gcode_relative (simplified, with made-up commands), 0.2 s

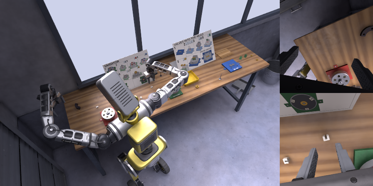R 338 -441 92, -1 0 -100, -16 -99 0, 37. L 471 308 286, 0 0 -100, 61 -80 0, 110. Base. Camera -576 327 1371, 53 -36 -77, -65 -75 -9

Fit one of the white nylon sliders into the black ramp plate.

T1 G91 G1 X0.4 Y0.0 Z-27.4
